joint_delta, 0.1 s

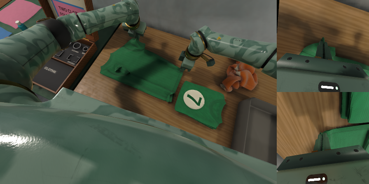R joints 84 17 -105 75 -124 80 -47, 529 -91 28, 5 -1 -100, -100 6 -5, 5. L joints 66 31 -69 75 73 -82 63, 630 211 63, 38 -2 -93, -6 -100 0, 3. Torso joints 324. Base. Head 20 69. Camera 124 20 554, 34 12 -93, 34 -94 0

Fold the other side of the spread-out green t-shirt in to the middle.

R507510497533478496532499 L494539503580495479546497 B500500500
